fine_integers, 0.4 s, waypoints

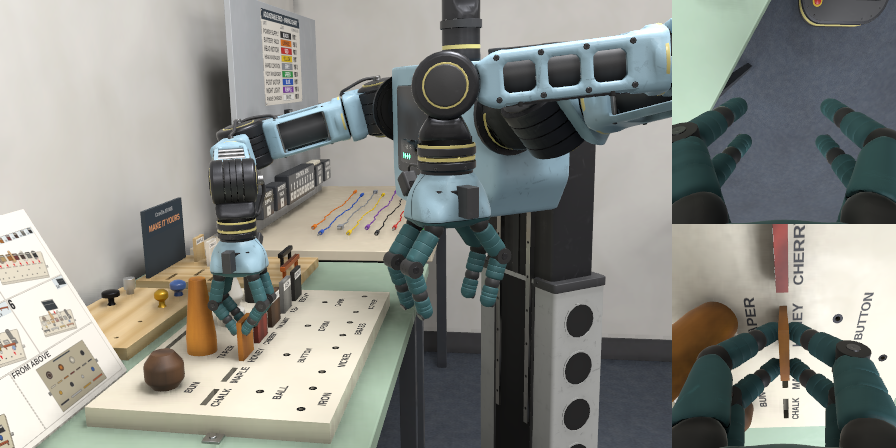R 423 -36 882, -1 1 -100, -81 58 1, 1, tips 19 -9 130, 19 9 131, -19 9 130, -19 -8 130. L 303 362 1013, 0 0 -100, -100 0 0, 60, tips 18 38 131, 19 -38 131, -19 -38 131, -19 38 131. Base. Camera 688 984 1238, -38 -91 -19, -92 39 -4
42318,-3635,88174,14309,-27947,-206,116,1892,-880,12977,1857,855,13052,-1857,926,13016,-1857,-809,13046,30301,36168,101278,22221,-22134,-6,6009,1837,3805,13108,1857,-3824,13077,-1857,-3823,13087,-1857,3795,13068,0,0,0

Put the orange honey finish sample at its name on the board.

42350,-3665,87979,14324,-27946,-198,278,1886,-1113,12995,1857,1076,13060,-1857,1145,13024,-1857,-1045,13055,30307,36183,101270,22223,-22137,-14,6013,1832,3807,13104,1857,-3880,13075,-1857,-3841,13088,-1857,3823,13069,-3,3,1
